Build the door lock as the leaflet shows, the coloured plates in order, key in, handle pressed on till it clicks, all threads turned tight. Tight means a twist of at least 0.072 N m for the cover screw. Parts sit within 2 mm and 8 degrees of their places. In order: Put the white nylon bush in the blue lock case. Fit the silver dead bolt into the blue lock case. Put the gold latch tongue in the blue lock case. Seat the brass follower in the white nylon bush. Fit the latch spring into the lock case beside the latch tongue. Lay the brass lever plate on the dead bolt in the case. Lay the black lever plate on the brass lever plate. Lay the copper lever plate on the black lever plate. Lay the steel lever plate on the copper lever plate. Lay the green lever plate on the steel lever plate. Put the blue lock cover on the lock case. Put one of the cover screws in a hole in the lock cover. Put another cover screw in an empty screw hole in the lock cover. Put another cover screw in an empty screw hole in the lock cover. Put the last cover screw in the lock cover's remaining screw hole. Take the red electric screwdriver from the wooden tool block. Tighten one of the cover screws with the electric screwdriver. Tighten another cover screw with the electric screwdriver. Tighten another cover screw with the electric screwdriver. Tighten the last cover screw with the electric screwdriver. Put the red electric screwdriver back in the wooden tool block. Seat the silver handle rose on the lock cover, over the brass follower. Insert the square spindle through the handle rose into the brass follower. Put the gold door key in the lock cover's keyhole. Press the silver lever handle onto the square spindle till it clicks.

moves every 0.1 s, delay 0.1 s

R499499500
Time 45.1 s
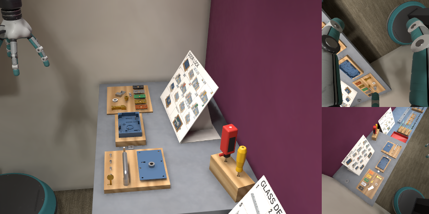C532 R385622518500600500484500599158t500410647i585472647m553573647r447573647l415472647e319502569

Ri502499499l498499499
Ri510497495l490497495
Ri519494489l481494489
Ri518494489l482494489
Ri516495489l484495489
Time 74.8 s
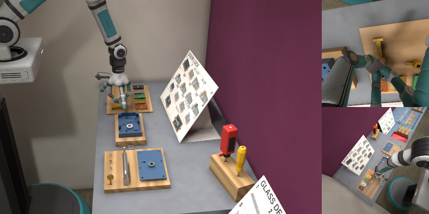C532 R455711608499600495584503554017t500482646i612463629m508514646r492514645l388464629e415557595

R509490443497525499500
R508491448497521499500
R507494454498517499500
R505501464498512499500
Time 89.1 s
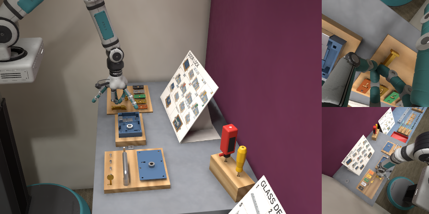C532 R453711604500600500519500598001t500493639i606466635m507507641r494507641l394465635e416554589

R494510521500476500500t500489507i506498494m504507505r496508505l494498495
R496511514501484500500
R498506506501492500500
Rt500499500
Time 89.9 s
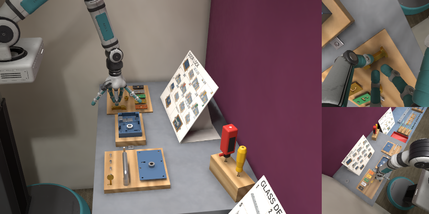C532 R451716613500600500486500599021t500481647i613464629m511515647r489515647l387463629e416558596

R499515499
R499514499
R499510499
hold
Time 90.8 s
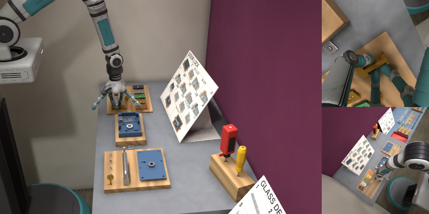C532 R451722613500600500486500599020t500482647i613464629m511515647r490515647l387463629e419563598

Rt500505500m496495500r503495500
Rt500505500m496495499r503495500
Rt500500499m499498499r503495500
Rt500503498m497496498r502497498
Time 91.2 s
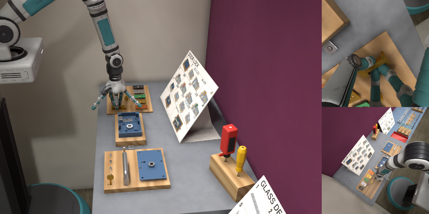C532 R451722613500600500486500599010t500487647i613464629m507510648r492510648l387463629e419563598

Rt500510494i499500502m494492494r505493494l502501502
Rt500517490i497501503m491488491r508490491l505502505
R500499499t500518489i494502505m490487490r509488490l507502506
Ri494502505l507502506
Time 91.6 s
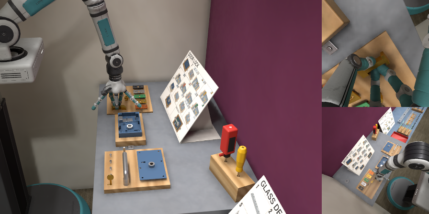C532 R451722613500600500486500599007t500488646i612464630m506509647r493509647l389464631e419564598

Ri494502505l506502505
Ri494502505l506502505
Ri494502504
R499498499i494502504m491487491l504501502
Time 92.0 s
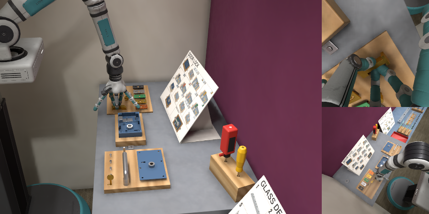C532 R451722613500600500486500599006t500488646i605466636m506509647r494509646l397467637e419564598

R499496499i494502504
R499493499i493502504l502500501
R499490499i493502504l506502503
R500486499500504500500i493502504l507502504
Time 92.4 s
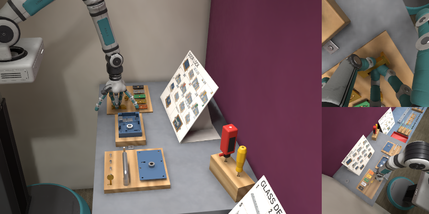C532 R451721613500600500486500599006t500488646i597468641m506509647r494509646l401468640e419563597

R501477498501513500500
R501472494501522500500i496501502l505502502
R502474488501527501500
R504480484501529501500
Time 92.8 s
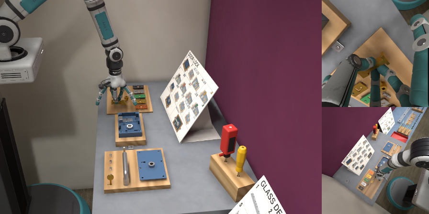C532 R451713612500600501503499600006t500488646i590470645m506509647r494509646l408470644e415556595

R505487480501529501500
R506491479501529501500m492486491l501500501
R506494478501530501500
R506496478501530501500
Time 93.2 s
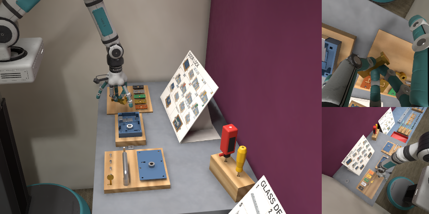C532 R453707605499600503545498589006t500488646i589471645m506509647r494509646l410471645e413551588

R506498479501529501500
R505499479501529501500
R505499480501529501500
R505498480501529501500
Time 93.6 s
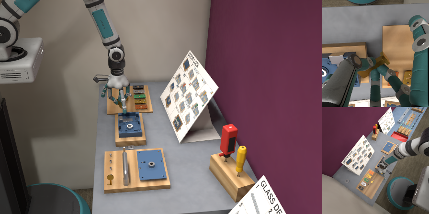C532 R456706596499600505579498562006t500488646i589471645m506509647r494509646l411471645e415551582

R505498480501529502500
R505499480501529502500
R505499480501529502500
R505499480501529502500
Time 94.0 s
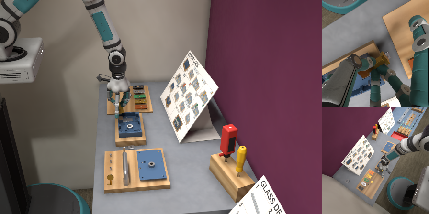C532 R458706588499600507597499523006t500488646i589471645m506509647r494509646l411471645e416551576

R505499480501529502500
R505499480501529502500
R506499480501529503500
R506499480501529503500
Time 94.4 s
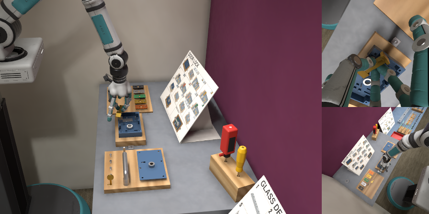C532 R460706580499600509598503479006t500488646i589471645m506509647r494509646l411471645e417551570

R505499480501529503500
R504499480501529503500
R505499479501529503500
R506499478500529504500
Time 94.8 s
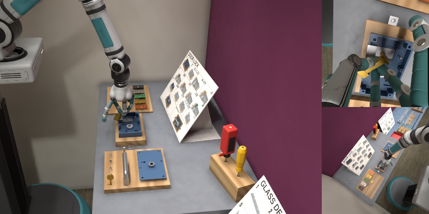C532 R463706572499599511580508440006t500488646i589471645m506509647r494509646l411471645e418552565

R507499477500529504500
R507499476501529504500
R507500475501529504500
R506503475500527504500
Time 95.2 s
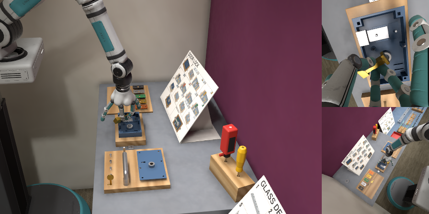C532 R466706562498599513547512412006t500488646i589471645m506509647r494509646l411471645e419554558

R506508478500522503500
R504510484500515502500m492486490r507487491
R501506492500508501500
hold
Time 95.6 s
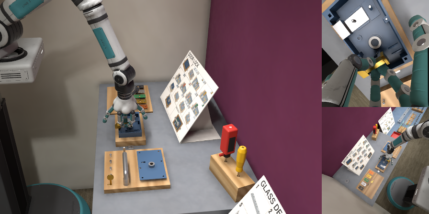C532 R468709553498599515515515402006t500488646i589471645m506509647r494509646l411471645e421558553

hold
hold
hold
hold
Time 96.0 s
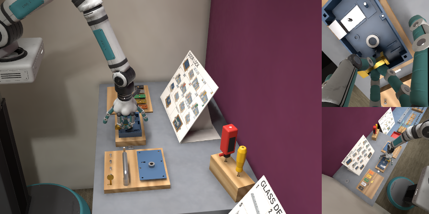C532 R468710553498599514513515402006t500488646i589471645m506508647r493509646l411471645e422558552

hold
R499499501
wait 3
R499499499
R500501499
R501502499
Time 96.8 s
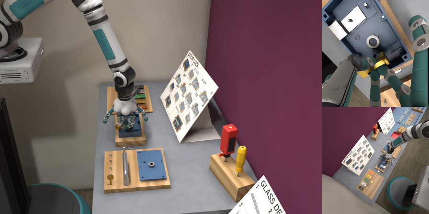C532 R468710553498599514513515402006t500488646i589471645m506508647r493509646l411471645e422558552

R500501499500500501500
R499500499
R499499498
R500499497
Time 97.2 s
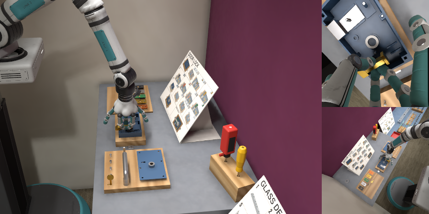C532 R468711553497599514513515402006t500488646i589471645m506508647r493509646l411471645e422559552

R500499498499500499500
R499500500497500499500
R498501501494500499500
R499502502492500499500m494486490r508488491
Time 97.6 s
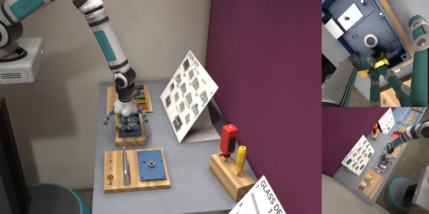C532 R469711552498599513513513402006t500488646i589471645m506509647r493508646l411471645e422559552

R499503502492500499500
R499504503493500499500
R499504502495500499500
R499504501
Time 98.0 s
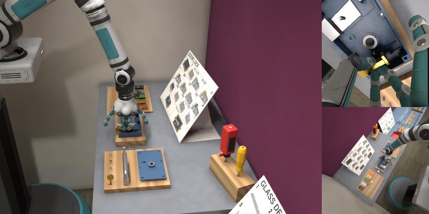C532 R468713553499600502513502401006t500488646i589471645m506509646r493509646l411471645e423559557

R499504499
R499503499
hold
R499500500
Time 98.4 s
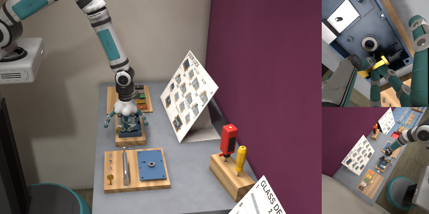C532 R469715553499600500513500401006t500488646i589471645m506508646r494509646l411471645e424561558

hold
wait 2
Rt500509495m497493496r504494496
Rt500501500m500499500r500499500
Rt500499500m500501500r499500500
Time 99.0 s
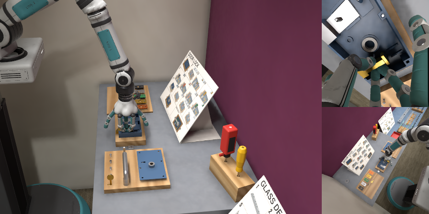C532 R469715553499600500513500401007t500488646i589471645m507509647r494509646l411471645e424561558

Rr499500500
Rt500499499m500500499r499500499
Rt500499499m501500499r499501499
Rt500498500m501501500r498501500
Rt500498500m500501500r497502500
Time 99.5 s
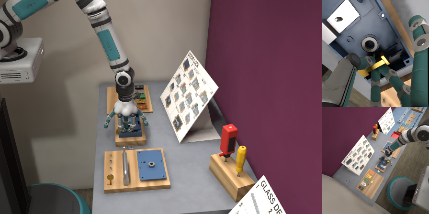C532 R469715553499600500513500401010t500486646i589471645m508510647r494510646l411471645e424561558

R499496500
R499489500
R499485499i502500499l498500499
R499485499t500501501i512496493m501501500l488496493
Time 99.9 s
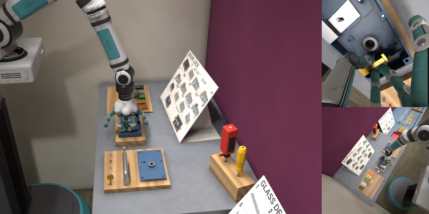C532 R469713553499600500513500401014t500484646i589471645m508511647r491512646l411471645e423559558

R499489499i516495491r500500501l482494489
Ri515495490l482494488
Ri512496491l488496491
Rt500499500i505499496l493498494
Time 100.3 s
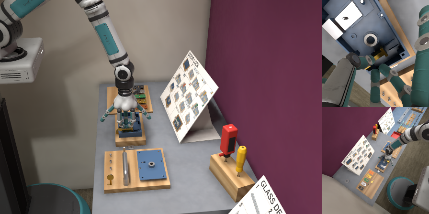C532 R468709553499600500513500401014t500485647i605466636m509512647r491512647l395466636e421556558

R499499500l496499496
R498499508500497500500t500497500i504499496m502502500r499502500
R497499521500491500500t500494500m504505500r497505500l498499498
R495499535500484500500t500493500i503499497m504506500r496506500
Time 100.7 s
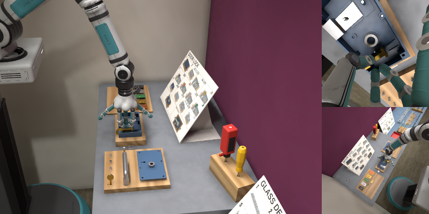C532 R468709554499600500514500401015t500484647i610465632m509512647r491512647l389464630e421556559

R494499545501477500500i502499498
R493499550501473500500m502503500
R493499551501470500500i504499496
R493499550501468500500
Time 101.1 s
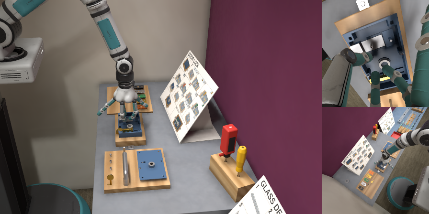C532 R467709572499600500544500410029t500477647i609465632m513518646r487518647l387463629e421555569

R493499549501467500500
R494499549501467499500i502499498
R494500549501466499500
R493500548501466500500
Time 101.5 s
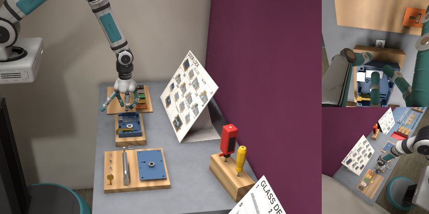C532 R465709593500600500581500441030t500477647i610465632m514519646r487518647l387463629e419556582

R493501549501467500500i504499496
R494502549501468500500
R493503549500470500500
R494504546500474500500
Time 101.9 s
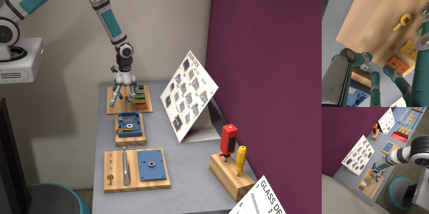C532 R463710615500600500599500487030t500477647i610465632m514519646r487518647l387463629e417558594

R494505541501478500500i502499497
R495508532501483500500
R497510523501489500500
R498509513501494500500i502499498
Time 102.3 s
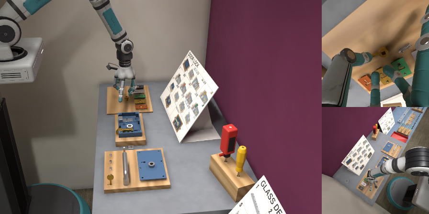C532 R461713633500600500598500520030t500477647i609465633m514519646r487518647l387463629e415563605

R499504505i502499498
hold
hold
hold
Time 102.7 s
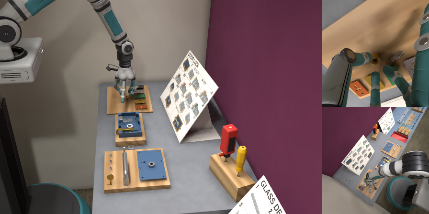C532 R461715637500600500597500525030t500477647i608465634m514519646r487518647l387463629e415566607

hold
hold
R499498498
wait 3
R500507499500499500500
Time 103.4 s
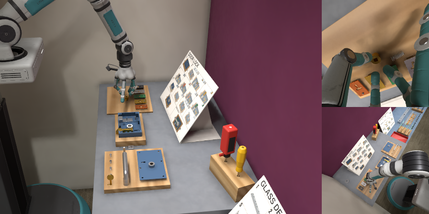C532 R461715636500600500597500525030t500477647i608465634m514519646r487518647l387463629e415565607

R500515499
R499516499
R499511499
R499505499
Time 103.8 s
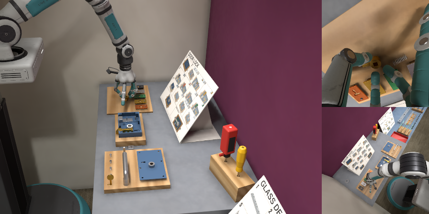C532 R461720636500600500597500526030t500477647i608465634m514519646r487518647l387463629e417569608

hold
hold
Rt500503500i505498495m499499500r501498500
Rt500506500m497496500r503495500
hold
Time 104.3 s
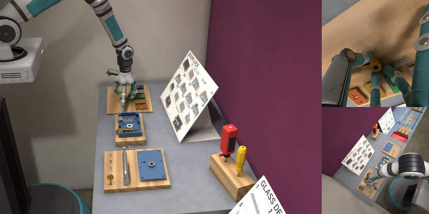C532 R461722636500600500597500526029t500478647i608465633m513519646r487518647l387463629e418570608

Rt500506500i504499496m497496500r504495500
Rt500506500m497496500r504495500
Rt500501499m498498500r501499499
Rt500508495i502499498m496495496r505494495l502501502
